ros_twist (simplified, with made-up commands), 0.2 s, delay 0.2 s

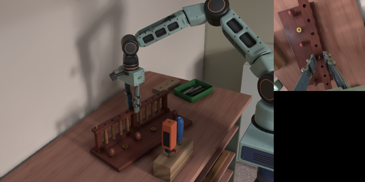R 589 40 139, 0 -1 -100, 97 -24 1, 28. Base. Camera -139 1143 938, 47 -74 -48, -85 -52 -4

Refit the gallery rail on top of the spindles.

twist: {linear: {x: 0.000, y: 0.000, z: 0.001}, angular: {x: 0.00, y: 0.00, z: 0.00}}
gripper: {position: 0.017}
cmd_vel: {linear: {x: 0.000, y: 0.000}, angular: {z: 0.00}}
